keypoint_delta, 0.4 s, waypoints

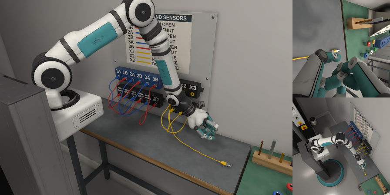R 285 630 817, 67 70 -22, -9 -22 -97, 21, tips 0 -14 145, -14 4 120, 15 22 108, -9 12 147, 20 7 92. Base. Camera 1646, -2 46 89, 100 4 0

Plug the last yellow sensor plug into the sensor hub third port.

R541599502480494426452495444t500500500i499501498m500500500r500500500l500500502 B500500500
